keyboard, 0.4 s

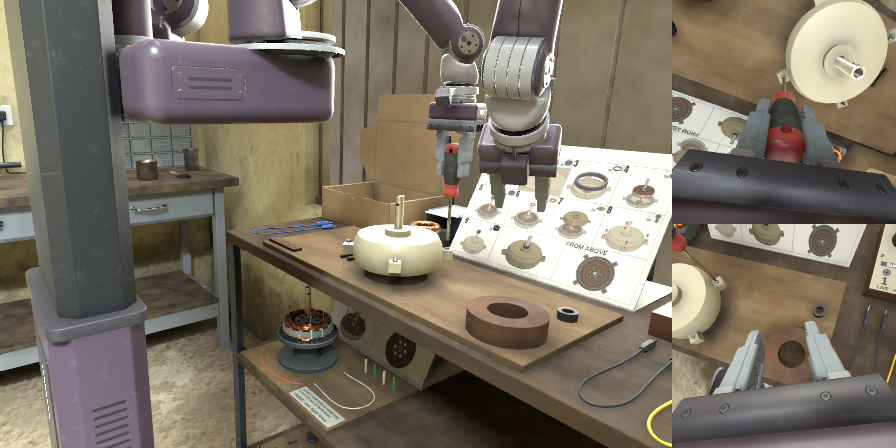R 268 132 703, 31 76 57, 89 -2 -46, 46. L 223 123 938, -1 100 0, -76 -1 65, 32. Base. Camera 352, 0 24 97, 100 -1 0

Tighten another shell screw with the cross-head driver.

L> d3 q51 x10
